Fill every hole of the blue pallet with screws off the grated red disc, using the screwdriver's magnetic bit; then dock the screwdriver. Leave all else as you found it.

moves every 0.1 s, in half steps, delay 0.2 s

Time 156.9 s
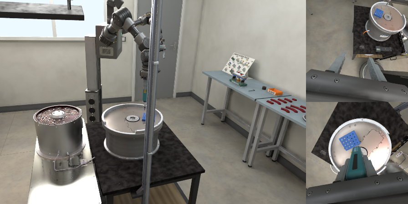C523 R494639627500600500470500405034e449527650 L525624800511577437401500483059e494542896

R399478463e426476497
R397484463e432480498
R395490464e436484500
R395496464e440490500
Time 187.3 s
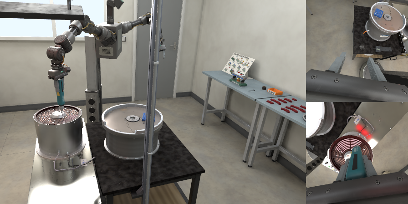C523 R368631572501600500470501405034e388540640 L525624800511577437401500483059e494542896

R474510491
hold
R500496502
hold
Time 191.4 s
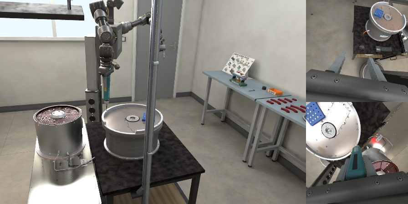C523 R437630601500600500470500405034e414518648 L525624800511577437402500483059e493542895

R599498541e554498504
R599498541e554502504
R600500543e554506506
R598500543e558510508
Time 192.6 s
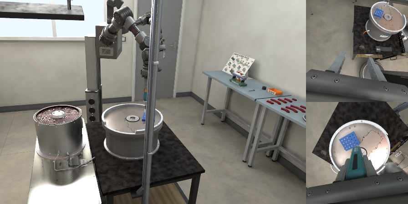C523 R501638627500600500470500405034e454527653 L525624800511577437402500483059e493542895

R518518509
R504504502
hold
hold
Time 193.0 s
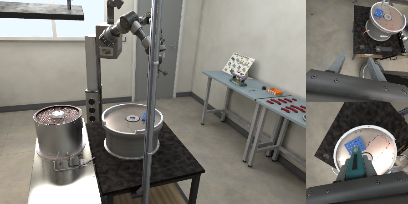C523 R509644631500600500470500405034e463533654 L525624800511577437402500483059e494542895

hold
hold
hold
R500496502
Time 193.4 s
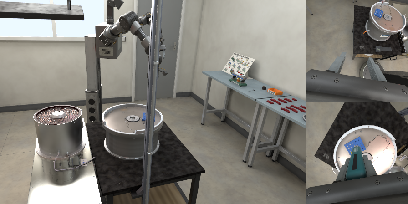C523 R509644630500600500470500405034e463533654 L525624800511577437402500483059e494542895

hold
hold
hold
hold
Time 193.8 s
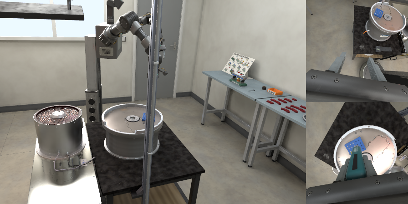C523 R509644631500600500470500405034e463533655 L525624800511577437402500483059e494542896

R496514500
R492530498e510516498
R494532498e512518498
R498526500
R500520502
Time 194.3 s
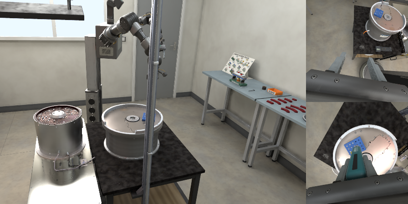C523 R508648631500600500470500405034e464535654 L525624800511577437402500483059e494542896

R498516502
R500512502
R500510500
R500506496
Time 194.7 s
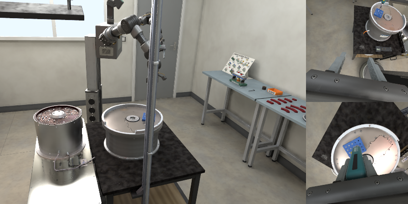C523 R508653630500600500470500405034e465538653 L525624800511577437402500483059e494542895

R500500492
R500498488
R500498486
R500490490
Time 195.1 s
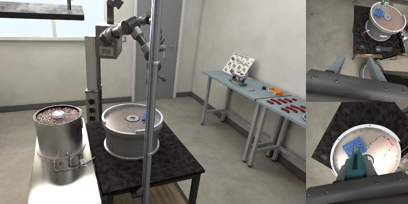C523 R508655629500600501470501405034e466540653 L525624800511577437402500483059e494542896

R498480492
R490464494
R476452495
R450442492
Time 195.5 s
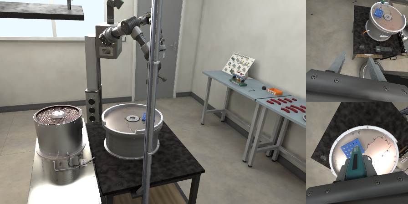C523 R508653627500600500470500405034e465540653 L525624799511577437402500483059e494542895

R426438489
R409444485e426444495
R401452483e426448499
R399460483
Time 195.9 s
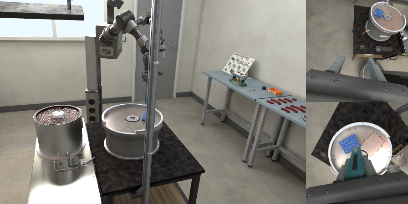C523 R499642625501600500470500405034e454530651 L525624800511577437401500483059e494542895

R399468483
R395476482
R393482480e432474502
R393490482e438478506
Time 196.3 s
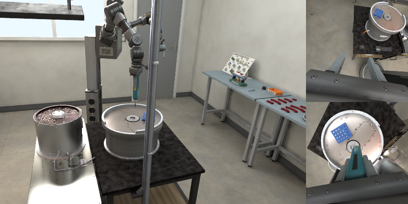C523 R477633621501600500470500405034e437520650 L525624800511577437402500483059e494542896

R393494482e440484504
R393498482e440488504
R393498482e446488506
R393498482
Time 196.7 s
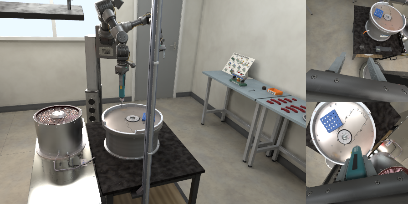C523 R454631616501600500470501405034e422516650 L525624800511577437401500483059e494542896

R393496482
R395496482
R393496482
R393498482
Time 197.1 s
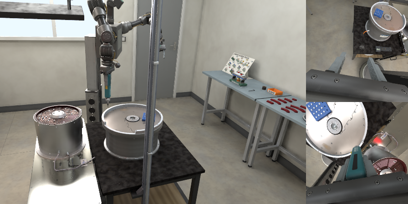C523 R431631612501600501470501405034e409514651 L525624800511577437402500483059e494542896

R393498482e462502505
R395498482e466504505
R395496482
R395496484
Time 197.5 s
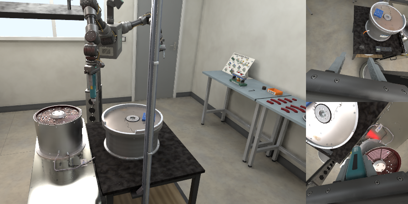C523 R408631607501600501470501405034e399514652 L525624800511577437402500483059e494542896

R393498482
R393498482
R393498482
R395498482
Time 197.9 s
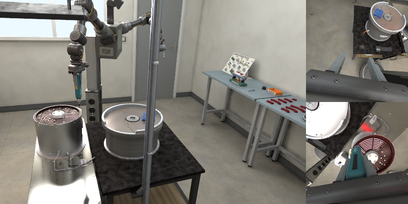C523 R385631603501600500470501405034e390517653 L525624800511577437402500483059e494542896

R395498482
R395498482
R399498483
R420506487
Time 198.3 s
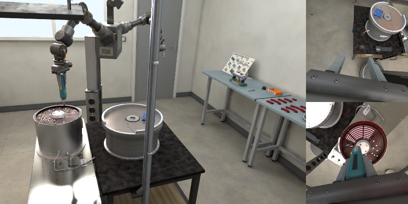C523 R362631598501600501470501405034e380523652 L525624800511577437402500483059e493542896

R444514490
R472512495
hold
hold
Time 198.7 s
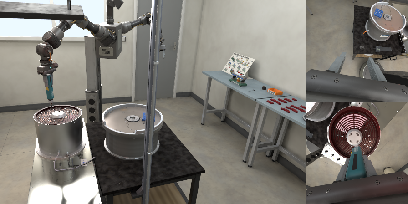C523 R344633595501600501470501405034e372532651 L524623800511577437402500483059e493542896

hold
hold
hold
R498498500
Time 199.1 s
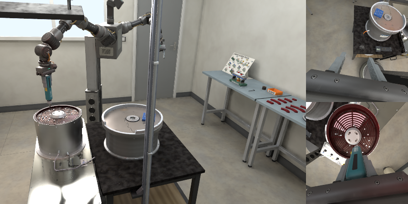C523 R344634595500600500470500405034e371532651 L525624800511577437402500483059e494542896

R498498500
hold
R500496502
hold
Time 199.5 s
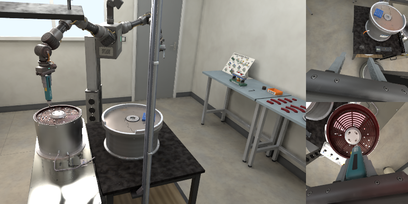C523 R343634595500600500470500405034e371532651 L525624799511577437402500483059e494542895

hold
R500512504
R500528506
R500532504
R500524502
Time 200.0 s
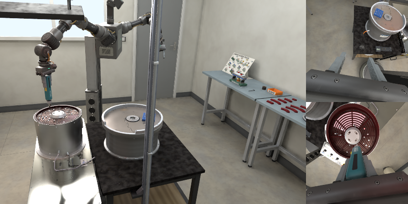C523 R343635595500600500470500405034e371533651 L525624800511577437402500483059e494542895

R500516500
R500510502
R500498502
R500486502
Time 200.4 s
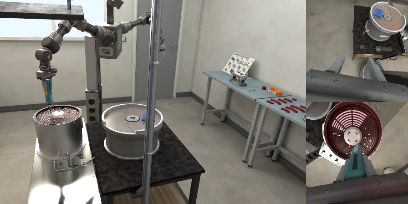C523 R343641595500600500470500405034e370536649 L525624799511577437402500483059e494542895

R500468502e512478504
R506452504
R536450509
R571456516
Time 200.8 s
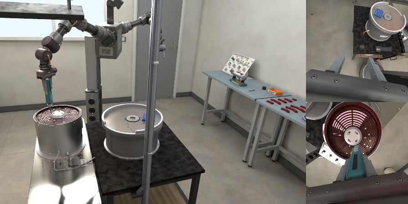C523 R343638595500600500470500405034e371535650 L525624800511577437402500483059e494542896

R593472519
R603488521
R605498520
R605500520
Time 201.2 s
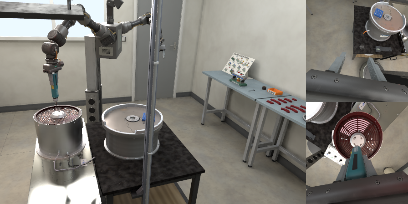C523 R356630598500600500470500405034e378524652 L524624800511577437402500483059e494542895

R603498521e548472502
R603496523
R607496522
R607498522
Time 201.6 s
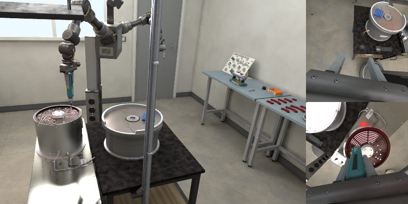C523 R378630602500600500470500405034e388517653 L525624799511577437402500483059e494542895

R603498523
R603498521
R603498521
R603498521e548496498
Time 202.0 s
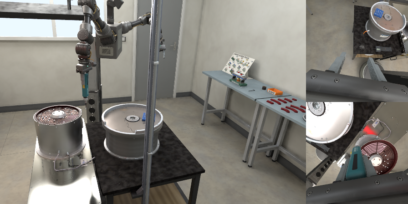C523 R402630607500600500470500405034e397513654 L525624800511577437402500483059e494542895

R603498523e552496498
R605498522
R605496520
R603498521
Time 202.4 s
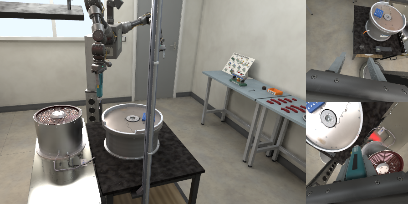C523 R424630612500600500470500405034e407512653 L525624799511577437402500483059e493542895

R603498523
R603498523e560508496
R605498520
R605498520
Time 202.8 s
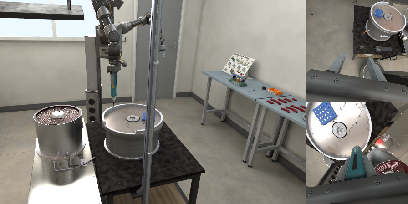C523 R447630617500600500470500405034e418513652 L525624800511577437402500483059e493542895

R605498520
R605500522e570516506
R603506521e576520507
R601512521e576526507
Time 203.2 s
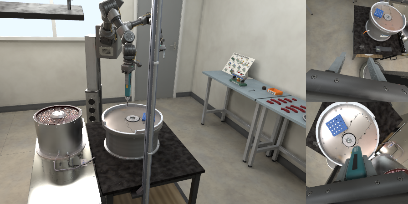C523 R470630621500600500470500405034e432516651 L525624800511577437402500483059e494542895

R599520521
R601528521
R597532519
R593534519
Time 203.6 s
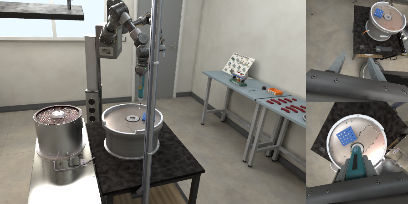C523 R492634626500600500470500405034e449522653 L525624800511577437402500483059e494542895

R571534514
R546532510e536540503
R520518505e514524496
hold
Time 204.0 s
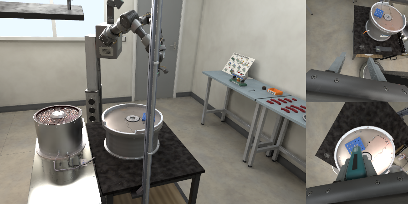C523 R511642630500600500470500405034e464532656 L525624800511577437402500483059e494542895

hold
hold
hold
hold
